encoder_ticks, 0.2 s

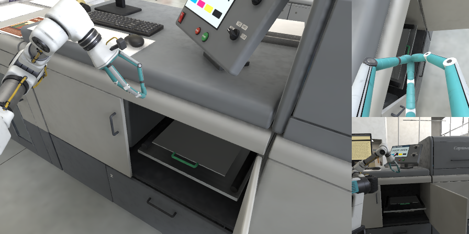R joints 106 11 42 133 81 97 -77, 211 -659 1105, -10 -58 -81, -39 77 -51, 0, tips 0 -3 199, 6 4 199, -6 4 200. Torso joints 188. Base. Camera -473 -562 1548, 75 -23 -61, -27 -96 2
3249,2172,2524,3559,2973,3153,1171,0,0,-3,199,6,4,199,-6,4,200,188,0,0,2048

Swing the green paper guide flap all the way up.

3293,2235,2640,3559,3042,3160,1187,0,0,1,198,0,1,197,-1,1,197,188,0,0,2048
